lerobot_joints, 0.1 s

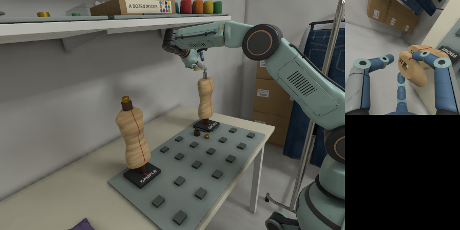R joints -14 27 54 -60 92 -80, 591 -75 401, 14 -83 -54, 1 55 -84, 47, tips 0 -28 145, 31 14 146, -29 13 145. Torso joints 156. Base. Camera -63 650 569, 72 -55 -41, -64 -76 -10
{"j1.pos": -14.2, "j2.pos": 27.1, "j3.pos": 54.2, "j4.pos": -59.8, "j5.pos": 92.4, "j6.pos": -79.8, "grip.pos": 33, "thumb_x.pos": 0.0, "thumb_y.pos": -28.3, "thumb_z.pos": 144.6, "index_x.pos": 30.8, "index_y.pos": 13.9, "index_z.pos": 145.9, "middle_x.pos": -29.2, "middle_y.pos": 13.4, "middle_z.pos": 145.4, "t1.pos": 155.7, "forward.pos": 0.0, "left.pos": 0.0, "turn_left.pos": 0.0}

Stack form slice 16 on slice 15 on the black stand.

{"j1.pos": -11.3, "j2.pos": 26.7, "j3.pos": 54.8, "j4.pos": -59.4, "j5.pos": 89.7, "j6.pos": -81.1, "grip.pos": 22, "thumb_x.pos": 0.0, "thumb_y.pos": -28.1, "thumb_z.pos": 144.5, "index_x.pos": 21.0, "index_y.pos": 11.7, "index_z.pos": 143.5, "middle_x.pos": -19.4, "middle_y.pos": 11.4, "middle_z.pos": 142.7, "t1.pos": 155.7, "forward.pos": -0.1, "left.pos": 0.2, "turn_left.pos": 0.0}
